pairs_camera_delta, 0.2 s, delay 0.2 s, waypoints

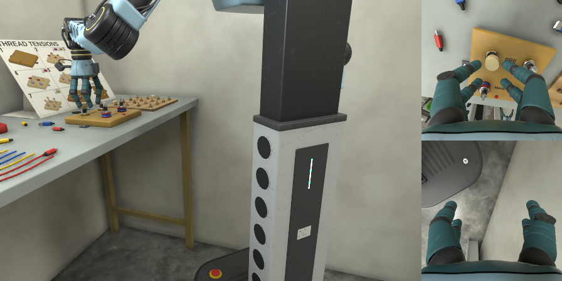R 362 190 1155, -7 86 50, 0 -50 87, 112, tips 19 -66 131, 19 66 131, -19 66 131, -19 -66 131. L -400 -127 933, 1 95 32, 10 -32 94, 33, tips 19 25 131, 19 -25 131, -19 -25 131, -19 24 131. Base. Camera 1076, -1 -95 -31

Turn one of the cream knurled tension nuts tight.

R: position x=+0 y=+0 z=+0 rotation rx=-0.3 ry=-0.2 rz=+0.7 thumb thumb_x=+0 thumb_y=+0 thumb_z=+0 index index_x=+0 index_y=+0 index_z=+0 middle middle_x=+0 middle_y=+0 middle_z=+0 ring ring_x=+0 ring_y=+0 ring_z=+0 | L: position x=-2 y=-3 z=+10 rotation rx=-0.4 ry=-28.9 rz=-9.6 grip=-1 thumb thumb_x=+0 thumb_y=+0 thumb_z=+0 index index_x=+0 index_y=+0 index_z=+0 middle middle_x=+0 middle_y=+1 middle_z=+0 ring ring_x=+0 ring_y=+0 ring_z=+0 | base forward=+0 left=+0 turn_left=-0.1
